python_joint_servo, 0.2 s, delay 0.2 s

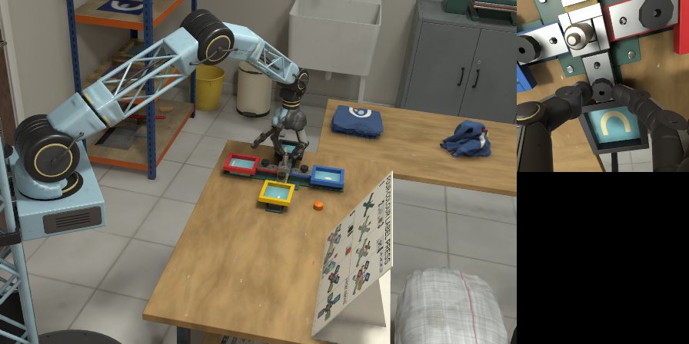R joints -8 58 18 69 -21 55 -100, 872 238 72, 2 -3 -100, -63 78 -4, 20, tips 0 -24 176, 30 118 162, 0 19 178, -30 119 162. Torso joints 544. Base. Camera -27 -1409 1117, 37 77 -52, 92 -39 7
arm.servo_j([-0.132, 1.014, 0.309, 1.199, -0.364, 0.968, -1.741])
arm.gripper.move(0.020)
arm.move_thumb(0.000, -0.024, 0.176)
arm.move_index(0.030, 0.118, 0.162)
arm.move_middle(0.000, 0.019, 0.178)
arm.move_ring(-0.030, 0.119, 0.162)
torso.move(0.544)
base.move(0.000, 0.000, 0.000)

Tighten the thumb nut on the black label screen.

arm.servo_j([-0.182, 1.012, 0.219, 1.179, -0.271, 0.981, -1.377])
arm.gripper.move(0.006)
arm.move_thumb(0.000, -0.012, 0.172)
arm.move_index(0.030, 0.106, 0.170)
arm.move_middle(0.000, 0.002, 0.171)
arm.move_ring(-0.030, 0.106, 0.171)
